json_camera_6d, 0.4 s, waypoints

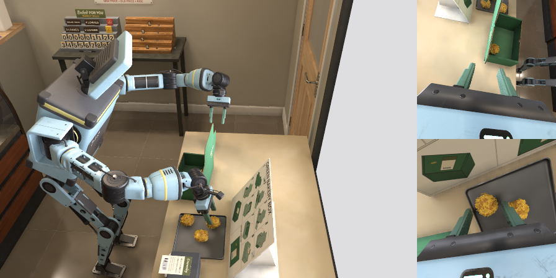R 12 322 1532, 29 79 55, -22 61 -76, 66. L 41 -90 1803, -10 99 -3, -98 -9 15, 50. Base. Camera 1259, -2 -79 -61
{"right": {"position": [0.012, 0.322, 1.532], "rotation": [0.932, -0.099, -0.348, -0.220, 0.609, -0.762], "gripper": 0.066}, "left": {"position": [0.041, -0.090, 1.803], "rotation": [-0.150, -0.047, -0.988, -0.984, -0.093, 0.154], "gripper": 0.050}, "base": [0.000, 0.000, 0.000]}

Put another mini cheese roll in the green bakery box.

{"right": {"position": [0.014, 0.329, 1.540], "rotation": [0.655, 0.210, -0.726, -0.725, 0.445, -0.525], "gripper": 0.066}, "left": {"position": [0.041, -0.090, 1.803], "rotation": [-0.150, -0.048, -0.987, -0.984, -0.093, 0.154], "gripper": 0.050}, "base": [0.000, 0.000, 0.000]}
